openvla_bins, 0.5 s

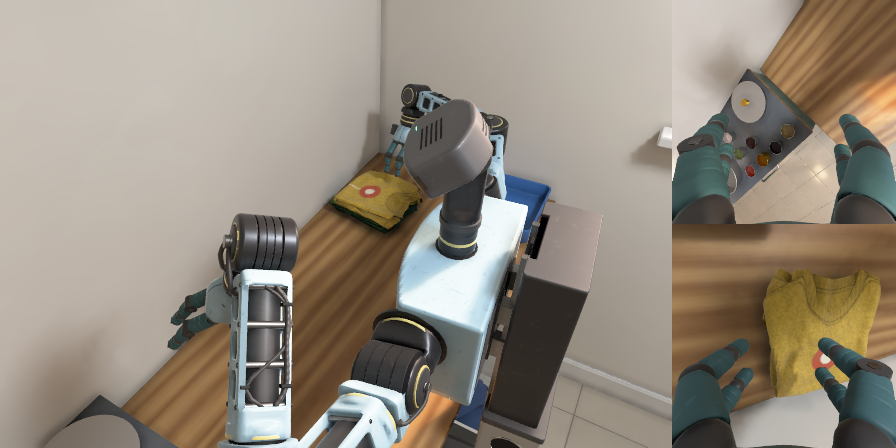R 194 -172 1592, -18 89 41, -56 25 -79, 71, tips 18 -44 131, 19 43 131, -19 43 131, -19 -43 131. L -160 157 745, -35 61 71, 93 15 33, 112, tips 19 66 131, 19 -66 131, -19 -66 131, -19 67 131. Base. Camera 987, -4 -77 -63

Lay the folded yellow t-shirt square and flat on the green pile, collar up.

134 124 115 139 134 122 200 128 123 128 128 133 128 128 133 128 128 123 128 128 128 128 128 128 128 255 128 128 128 128 128 128 128 128 128 128 128 128 128 128 128
